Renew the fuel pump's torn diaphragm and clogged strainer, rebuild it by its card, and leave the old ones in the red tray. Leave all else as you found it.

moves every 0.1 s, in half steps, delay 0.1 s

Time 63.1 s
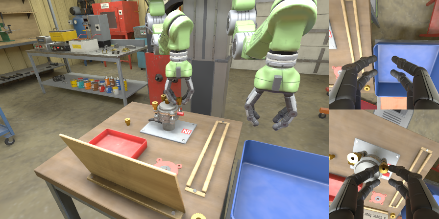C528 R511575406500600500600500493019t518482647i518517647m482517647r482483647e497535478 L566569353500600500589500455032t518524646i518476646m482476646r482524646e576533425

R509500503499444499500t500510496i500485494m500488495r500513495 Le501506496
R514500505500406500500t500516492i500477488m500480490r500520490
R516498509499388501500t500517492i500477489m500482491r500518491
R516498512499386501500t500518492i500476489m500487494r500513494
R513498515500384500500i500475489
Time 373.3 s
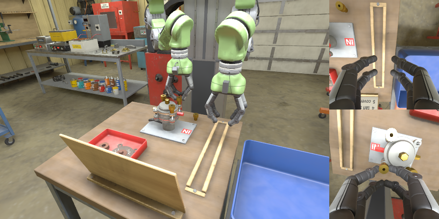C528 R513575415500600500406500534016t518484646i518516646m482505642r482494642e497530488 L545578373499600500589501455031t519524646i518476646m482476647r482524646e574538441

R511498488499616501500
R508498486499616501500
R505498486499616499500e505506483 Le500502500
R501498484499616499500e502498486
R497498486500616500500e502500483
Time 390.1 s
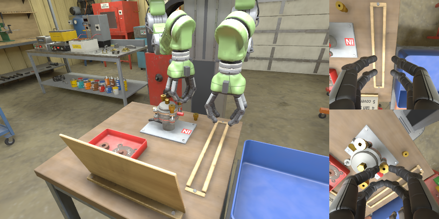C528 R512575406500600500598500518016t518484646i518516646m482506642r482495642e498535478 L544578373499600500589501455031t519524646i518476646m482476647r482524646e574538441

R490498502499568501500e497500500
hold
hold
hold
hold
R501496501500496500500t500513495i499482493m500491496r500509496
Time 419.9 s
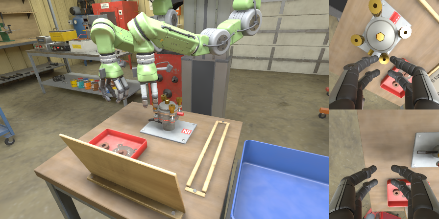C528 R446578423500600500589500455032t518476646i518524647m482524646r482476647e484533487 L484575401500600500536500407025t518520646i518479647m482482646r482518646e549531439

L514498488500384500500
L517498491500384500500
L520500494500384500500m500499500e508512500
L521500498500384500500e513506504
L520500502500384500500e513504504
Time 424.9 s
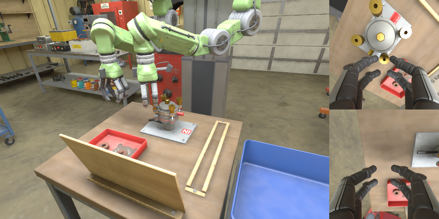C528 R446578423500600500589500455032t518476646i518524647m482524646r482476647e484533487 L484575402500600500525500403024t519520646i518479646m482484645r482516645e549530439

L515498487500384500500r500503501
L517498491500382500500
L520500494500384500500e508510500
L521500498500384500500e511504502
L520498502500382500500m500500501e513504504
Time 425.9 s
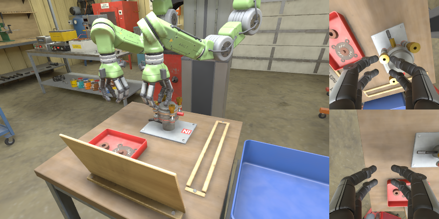C528 R446577423500600500589500455032t518476646i518524647m482524646r482476647e484533487 L491575399500600500573500569025t518520646i518479646m482480647r482520647e553536440

L501500501500500500500
hold
hold
L504498501500504500500t500498500i500502500m500504500r500497500
L503498500500508500500t500496500i500504500m500506500r500495500
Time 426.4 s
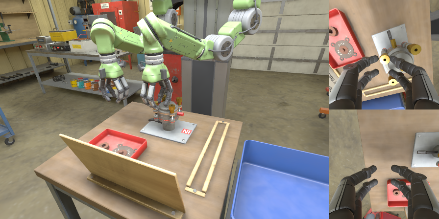C528 R446578423500600500589500455032t518476646i518524647m482524646r482476647e484533487 L491575399500600500573500569025t518520646i518479646m482480647r482520647e553536440

L501498501500512500500r500495500
L500498500499520501500t500496501i500504501
L494498497499556501500t500497499i500505499m500505498r500495498
L488498495500594500500t500491496i500514494m500514494r500487494
L484498496500612500500t500485493i500523489m500521489r500479490
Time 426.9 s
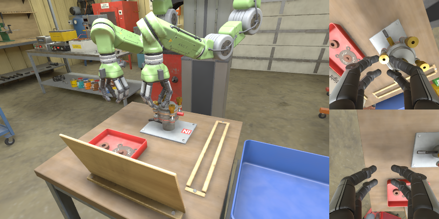C528 R446578423500600500589500455032t518476646i518524647m482524646r482476647e484533487 L490575398500600500595500531018t518516646i518482647m482490645r482511645e552534439

L483498501500616500500m500518491
L485498505500616500500t500485493i500523489
L486496509500614500500t500483493i500524489m500515493r500485493
L488496513500614500500
L489496515500616500500
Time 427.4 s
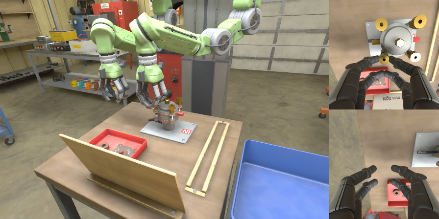C528 R446578422500600500589500455032t518476646i518524647m482524646r482476647e484533487 L485575399500600500572500430016t518516646i518484646m482495643r482506643e550529439

L494496519501616501500
L498496520501616501500t500485494i500522491m500513494r500487494
L502496518500616500500t500486494i500521491m500512494r500489495
L505496518500614500500t500487494i500519492m500511495r500490495
L508498518500616500500t500488495i500518493m500509496r500491496
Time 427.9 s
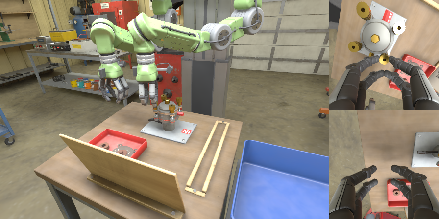C528 R446578423500600500589500455032t518476646i518524647m482524646r482476647e484533487 L484575404500600500471500404016t518516646i518484646m482495643r482506643e551525441

L512498517500616500500i500517493m500508496r500492496
L516496512500614500500t500489496i500516494r500493497
L517496511500614500500m500507497
L520498508500616500500t500490496i500515494r500494497
L519498504500608500500m500506497e514502505
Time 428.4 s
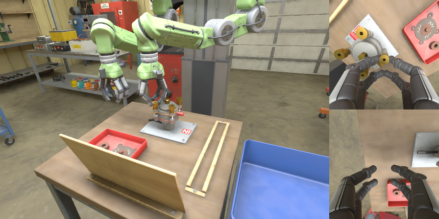C528 R446578423500600500589500455032t518476646i518524647m482524646r482476647e484533487 L487575407500600500404500471017t519516646i518483647m482495644r482506643e554522443

L513496501500566500500t500491497i500514495m500505498r500495498e507510501
L506496500500522500500i500513495e500506500
Lr500496498
L501498501t500492497i500512496m500504499r500496499
Lt500494498i500508497m500502499r500498499
L501498501500496500500t500498499i500503499m500501499r500499499
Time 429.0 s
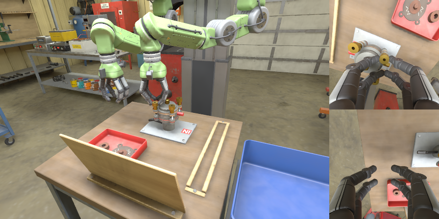C528 R446578423500600500589500455032t518476646i518524647m482524646r482476647e484533487 L489575407500600500401500511017t519516647i518483647m482494644r482507644e556522444

L500498500500486500500t500501500i500499500m500500499r500500499
L494498500500446500500t500501500i500499500m500499500r500501500
L487498499500406500500t500502500i500498500m500498500r500502500
L484500496500386500500t500502500i500498500m500497500r500503500
L487500493499382499500t500504500i500496500m500496500r500504500
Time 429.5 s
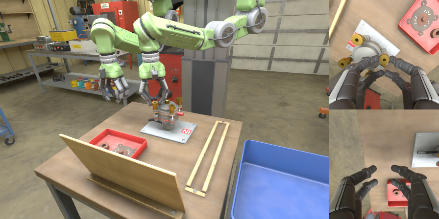C528 R446577423500600500589500455032t518476646i518524647m482524646r482476647e484533487 L487575407500600501404500473021t519518647i518481647m482493644r482508644e554524443

L490498490500382500500t500502499
L492498488500384500500t500501500i500499500m500492502r500506502
L497500483500384500500t500499500i500501500m500492502r500507502
L499500483499384501500m500492502r500507502
L502498483499382501500
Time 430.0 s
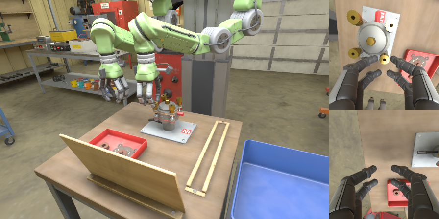C528 R446578423500600500589500455032t518476646i518524647m482524646r482476647e484533487 L484575403500600500492500400026t519521647i518479647m482484645r482516645e549530440

L507498484500382500500m500497501r500503501
L511498485500384500500
L514500488500384500500e504508496
Re499496499 L517498491500382500500e504510496
L520500494500382500500
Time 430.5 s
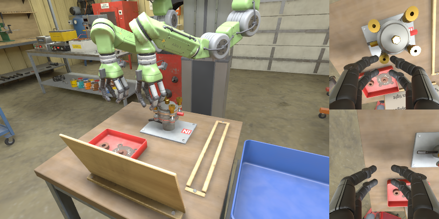C528 R446577422500600500589500455032t518476646i518524647m482524646r482476647e484533487 L486575399500600500585500448025t519520647i518479647m482480647r482520646e549534438

L521500498500384500500e510510501
L520498502500384500500e513500504
L519498506500384500500e513500507
L517500508500390500500e512502505
L510498507500432500500e507500504
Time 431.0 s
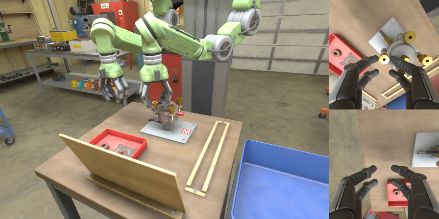C528 R446578423500600500589500455032t518476646i518524647m482524646r482476647e484532487 L490575399500600500590500543025t519520647i518479647m482480647r482520646e552536439

L504498504500476500500e503498500
hold
hold
L501500501500504500500t500497500i500504500m500503500r500498500
L500500500500508500500t500495500i500506500m500505500r500496500
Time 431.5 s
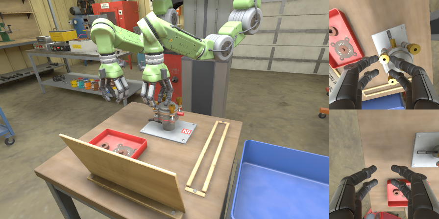C528 R446578422500600500589500455032t518476646i518524647m482524646r482476647e484532487 L492575399500600500573500569025t519520647i518480647m482480647r482520646e553535440

L500500500499512501500t500495500r500496500
L500498500499520501500t500499500i500502499m500501500r500499500
L494498497500556500500t500493497i500510496m500508497r500492497
L488500495500594500500t500487494i500520491m500517492r500484493
L484498496500612500500t500483492i500526488m500522489r500478490
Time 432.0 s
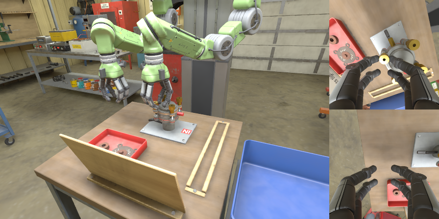C528 R446577423500600500589500455032t518476646i518524647m482524646r482476647e484532487 L491575399500600500587500550019t519517647i518483647m482485646r482516646e553535439

L483498501500616500500m500516492r500485492
L485498505500616500500t500482492i500526488r500487494
L486496509500614500500
L488496510500614500500
L491496513501616501500
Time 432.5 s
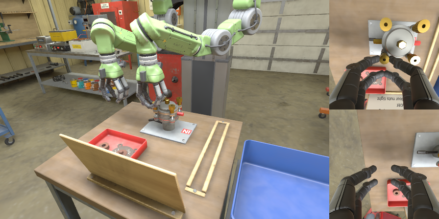C528 R446578422500600500589500455032t518476646i518524647m482524646r482476647e484532487 L486575399500600500579500438016t519516646i518484646m482495642r482506642e550529439

L495496517499616501500
L496498519499616501500
L501498520500616500500
L505496518500614500500
L509496517500614500500
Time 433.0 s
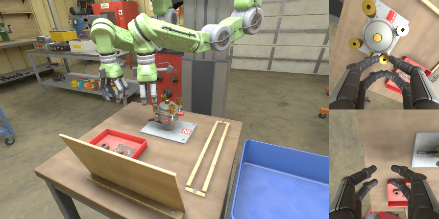C528 R446578423500600500589500455032t518476646i518524647m482524646r482476647e484532488 L484575403500600500492500400016t519516646i518484646m482495642r482506642e550526441

L512496517500614500500
L515496514500616500500
L517498511500616500500
L519498506500616500500
L519496504499608499500e512500505
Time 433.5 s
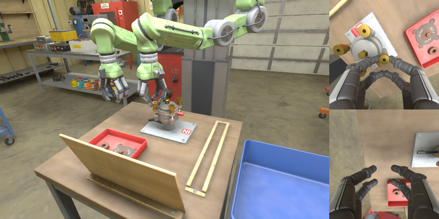C528 R446578423500600500589500455032t518476646i518524647m482524646r482476647e484532487 L487575407500600500404500471016t519516646i518484646m482495642r482506642e555521444

L513496501500568500500e506508503
Le503504500
hold
hold
L501496501497500500500
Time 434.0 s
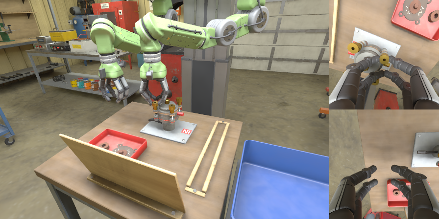C528 R446578422500600500589500455032t518476646i518524647m482524646r482476647e484532487 L489575407500600501401500512016t519516646i518484646m482495642r482506642e556522444

hold
L501496501500498500500t500491497i500513495m500506497r500494497
L501496501500494500500t500501500i500501500m500501500r500499500
L497498500499468501500i500499500m500499500r500501500
L489498500499424501500t500501500i500499500m500499500r500501500
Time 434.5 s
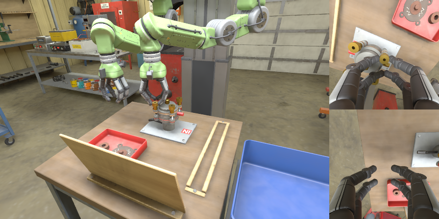C528 R446578422500600500589500455032t518476646i518524647m482524646r482476647e484532487 L489575407500600500400500507018t519517647i518483647m482494642r482507643e556522444

L486498498500394500500t500502500i500498500m500498500r500502500
L486500495500384500500t500503500i500498500m500498500r500502500
L487500491500382500500i500498499m500498500r500502500
L490500488500382500500t500500499i500499499m500497500r500503500
L494498486501384501500m500493502r500507502
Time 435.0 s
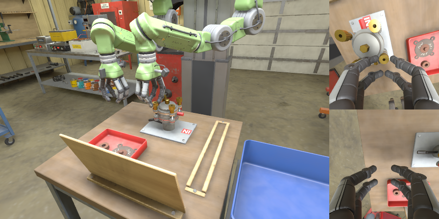C528 R446578422500600500589500455032t518476646i518524647m482524646r482476647e484532487 L485575405500600500441500419025t519520647i518480647m482491642r482509643e552526442

L498498485500384500500t499500500m500491503r500508503
L502498483500384500500m500492503r500508503
L505500483500382500500t500501501m500494502
L508500486500382500500r500503501
L512498487500384500500m500498501
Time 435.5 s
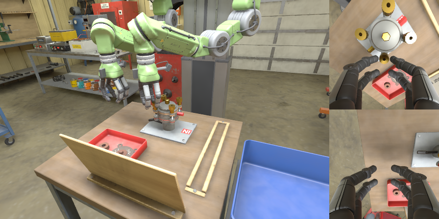C528 R446578423500600500589500455032t518476646i518524647m482524646r482476647e484532487 L485575400500600500556500417025t518521647i518480646m482481646r482519646e549532439

L515498490500384500500
L518500492500384500500
L520498496500384500500e510512501
L521498501500384500500e511502502
L520500505500384500500r500501500e513500504
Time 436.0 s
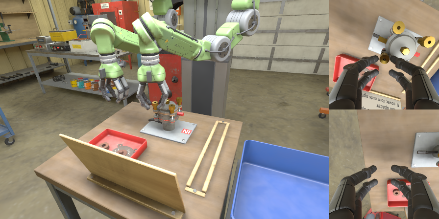C528 R446578423500600500589500455032t518476646i518524647m482524646r482476647e484532487 L488575398500600500600500501025t519521647i518480646m482480646r482520646e550536438

L519500506500382500500e513502507
Re499502499 L513498507500410500500e510498507
L509498505500456500500
hold
L501500501
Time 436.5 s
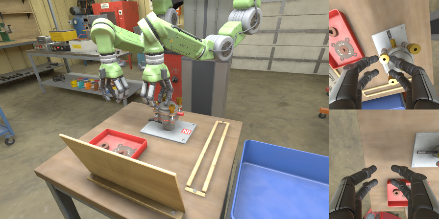C528 R446578423500600500589500455032t518476646i518524647m482524646r482476647e484532487 L492575399500600500573500569025t519521647i518480646m482480646r482520646e553536440

hold
L501498501500502500500t500494500i500504500m500505500r500496500
L501498501500506500500
L500500500500510500500i500504500m500505500r500496500
L500500500500512500500t500498499i500501500m500501500r500499500
L497498497500536500500t500492497i500510497m500509497r500491497
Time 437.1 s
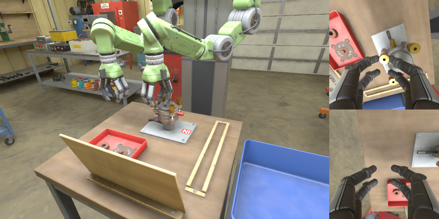C528 R446577423500600500589500455032t518476646i518524647m482524646r482476647e484532487 L491575399500600500575500566019t519517647i518482646m482484647r482517646e553536440

L491498495500578500500t500485494i500519492m500517492r500483493
L486498495499606501500t500482492i500524489m500522489r500478490
L483498498499614501500m500515492r500485493
L483498503500616500500i500522491m500511495r500489495
L483498506500614500500t500484494i500520492m500509496r500491496
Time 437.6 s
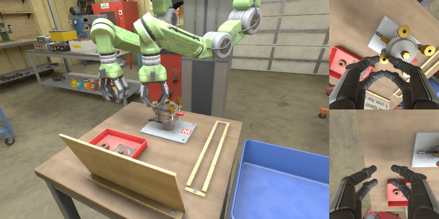C528 R446578422500600500589500455032t518476646i518524647m482524646r482476647e484532487 L488575398500600500600500498016t519515647i518484646m482495642r482506642e551532439

L485498510499616501500t500485494m500509497r500492497
L488498513499616501500i500518493m500508497
L491498516500614500500t499487495i500517494m500506498r500494498
L494498519500614500500t499488495i500515494m500504498r500496498
L498498520500616500500t499490496i500513495m500502499r500498499
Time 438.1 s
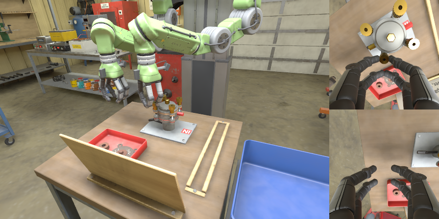C528 R446577423500600500589500455032t518476646i518524647m482524646r482476647e484532487 L484575401500600500545500411016t519515647i518483646m482495643r482507643e549528439

L502498518500616500500t500491497i500510496m500501500r500499500
L506498520500616500500t500492497i500510497m500499500r500501500
L511498518500616500500i500509497
L513498515500614500500t500493497m500499500r500501500
L516498512500614500500i500509497
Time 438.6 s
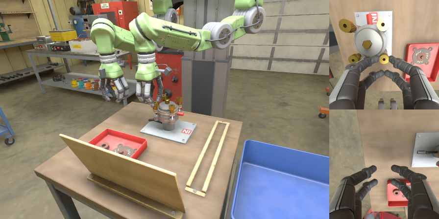C528 R446578422500600500589500455032t518476646i518524647m482524646r482476647e484532487 L485575405500600500441500419017t519516647i518483647m482493643r482508644e552524442

L519498509500614500500t500492497i500511496m500501500r500499500
L520498505500616500500t500490497i500514495m500504499r500496499
L516498504500590500500t500489496i500515494m500505498r500494498e510502504
L509498503500542500500r500496498
Lt500491497i500511496m500501500r500499500
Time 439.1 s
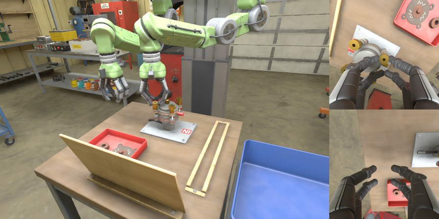C528 R446578423500600500589500455032t518476646i518524647m482524646r482476647e484533487 L489575407500600500400500507017t519516647i518483646m482494643r482507643e556522444

Lt499493497i500509497m500498500r500502500
Lt499494498i500507498m500497501r500503501
Lt500497499i500504499m500499500r500501500
L501498501500494500500t501500500i500501500m500501500r500499500
L497498500500466500500t501501500i500499500m500501500r500499500
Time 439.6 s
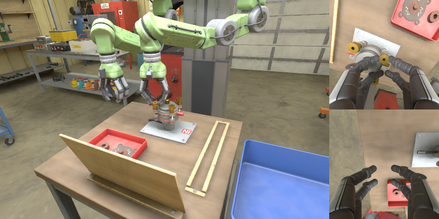C528 R446578423500600500589500455032t518476646i518524647m482524646r482476647e484533487 L489575407500600500401500511018t519516647i518482647m482492644r482509644e556522444

L490500499500424500500t500501500m500499500r500501500
L486500498500394500500t500502500i500498500m500498500r500502500
L486498495500384500500t500502500i500497500m500497500r500503500
L487498491500384500500t500504499i500496499m500496500r500504500
L490500488500384500500t500503500m500494501r500505501
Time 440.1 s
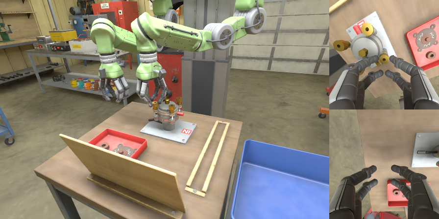C528 R446578423500600500589500455032t518476646i518524647m482524646r482476647e484533487 L485575406500600500433500426025t519520647i518479647m482490644r482511644e552526442

L494500486500384500500t500501500i500500499m500492502r500506502
L498498485500382500500i500502500m500493502r500506502
L502498483500382500500m500494502r500505502
L505498483500384500500t499499499r500504501
L508498486500384500500
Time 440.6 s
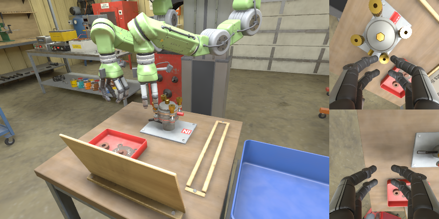C528 R446578423500600500589500455032t518476646i518524647m482524646r482476647e484533487 L484575402500600500525500403026t519521647i518479646m482482646r482518646e549530440

L512498487500384500500
L515500490500384500500m500499500e504512496
L518500492500384500500
L520498496500382500500
L520498499500382500500e510512501
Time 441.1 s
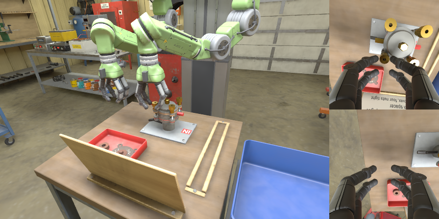C528 R446578423500600500589500455032t518476646i518524647m482524646r482476647e484533487 L487575398500600500598500479025t518520646i518480646m482480646r482520646e550534438

L519500504500384500500e512506505
L520504508500384500500e513504507
L514504508500410500500e512504505
L507502504500456500500e504502501
L503500503e499500499
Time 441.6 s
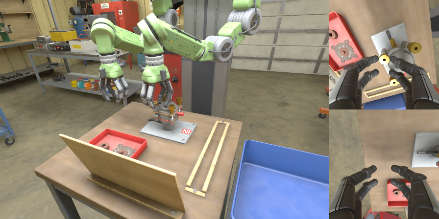C528 R446577423500600500589500455032t518476646i518524647m482524646r482476647e484533487 L491576399500600500573500568025t518520646i518480646m482480646r482520646e553537440

Le499498499
hold
hold
L501498501500504500500t500496500i500504500m500505500r500495500
L500498500500508500500
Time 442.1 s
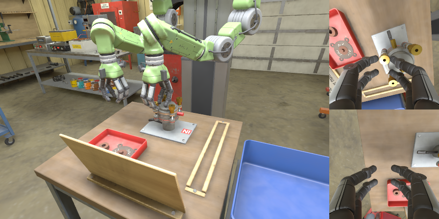C528 R446578422500600500589500455032t518476646i518524647m482524646r482476647e484532487 L491576399500600500573500568024t518520646i518480646m482480646r482520646e553537440

L500498500500512500500t500496500i500504500
L500498500500520500500t501500500i500501500m500501500r500499500
L496498496500552500500t500492497i500511496m500511496r500489496
L488498495499586501500t500483492i500523489m500522489r500478489
L486498498499602501500t500477489i500531483m500529484r500471484
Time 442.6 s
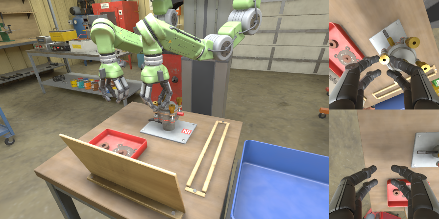C528 R446578423500600500589500455032t518476646i518524647m482524646r482476647e484532487 L490576399500600500590500543018t519517646i518483646m482489645r482511645e552535439

L486498500500604500500i500530484m500520488r500479488
L486498503500604500500m500520489
L486496506500606500500i500530485
L486496509500606500500
L489498512500604500500
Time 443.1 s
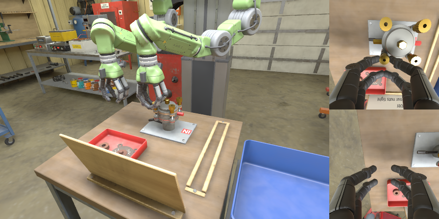C528 R446578422500600500589500455032t518476646i518524647m482524646r482476647e484532487 L486576399501600500579499439015t519516646i518484645m482495642r482505642e550530439

L492496514500604503500
L493496516501606501500
L498498517500604500500
L501498517500604500500
L503496517500604500500
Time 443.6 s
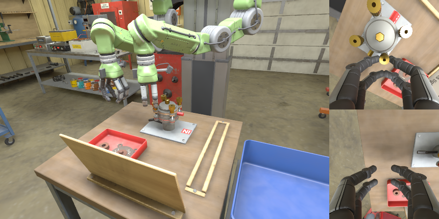C528 R446578422500600500589500455032t518476646i518524647m482524646r482476647e484532487 L484576403500600500493500400016t519516646i518484646m482495642r482505642e550527441

L506496517500606500500
L510498515500604500500
L512498514500604500500
L515496511500606500500i501531484
L514496508500598500500
